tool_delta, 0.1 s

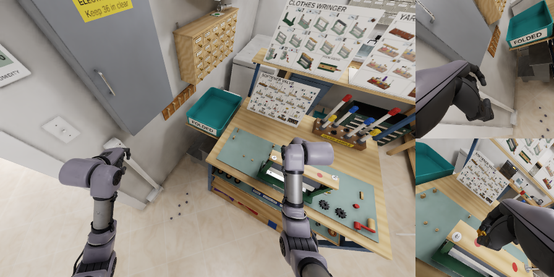R 382 575 316, 2 100 3, 48 -4 88, 10, tips 15 31 125, 21 56 126, 5 57 126, -12 42 57, -28 40 52. L -356 562 256, -3 100 4, 14 4 -99, 17, tips 16 -24 108, 23 -69 110, 5 -44 74, -11 -40 66, -27 -38 60. Base. Head 0 55. Camera 852, 0 82 57, 100 0 0

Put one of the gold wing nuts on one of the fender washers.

R535485505500500499490t502509498i500495499m500495498r500500500l500499500 L500500500500500500501t500500500i500499500m500500500r500500499l500500500 B500500500
